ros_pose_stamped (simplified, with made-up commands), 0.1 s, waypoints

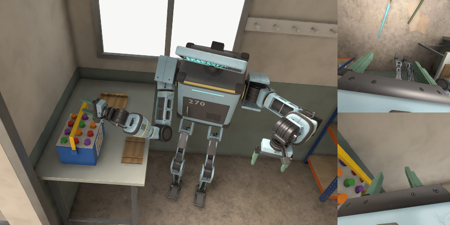R 395 -591 349, -12 -99 0, 0 0 100, 60. L 528 307 377, 0 0 -100, 0 -100 0, 110. Base. Camera 1318 17 1255, -74 -14 -66, -24 97 7
right_pose: {position: {x: 0.3950, y: -0.5911, z: 0.3493}, orientation: {x: 0.706, y: -0.045, z: -0.042, w: 0.706}}
right_gripper: {position: 0.0602}
left_pose: {position: {x: 0.5283, y: 0.3074, z: 0.3770}, orientation: {x: 1.000, y: 0.001, z: 0.000, w: 0.001}}
left_gripper: {position: 0.1100}
base: {forward: 0.0000, left: 0.0000, turn_left: 0.000}

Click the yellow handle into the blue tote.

finished: true
